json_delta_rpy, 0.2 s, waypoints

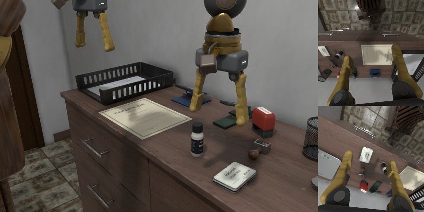R 381 -450 202, -2 1 -100, 7 100 1, 89. L 426 -60 290, 0 0 -100, 0 100 0, 100. Camera -115 -683 442, 73 56 -38, 59 -80 -3

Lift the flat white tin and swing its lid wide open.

{"right": {"position": {"x": 41.4, "y": -7.6, "z": -57.0}, "rotation": {"roll": -0.2, "pitch": -0.6, "yaw": -2.5}, "grip": 0.86}, "left": {"position": {"x": 0.2, "y": 0.0, "z": 0.1}}}
